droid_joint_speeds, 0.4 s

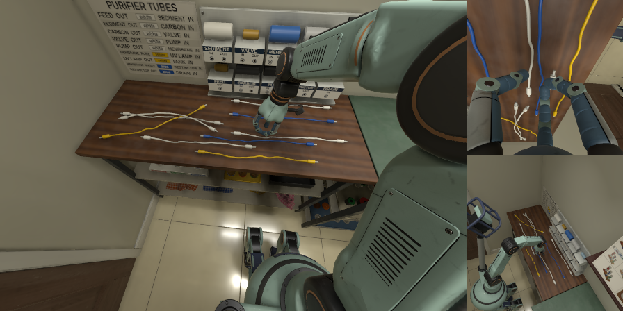R joints -13 15 100 9 55 -149, 438 143 84, -4 16 -99, -91 39 10, 19, tips 0 -38 147, 7 3 146, -7 3 145. Torso joints 173. Base. Head 6 60. Camera 45 217 565, 49 5 -87, 10 -100 0

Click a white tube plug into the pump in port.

[-0.26, 0.40, -0.36, 0.06, 0.00, -0.49, 0.90, 0.000, 0.000, 0.000, 0.000, 0.000, 0.000, 0.000, 0.000, 0.000, 0.000, 0.000, 0.000, 0.000, 0.00, 0.00]
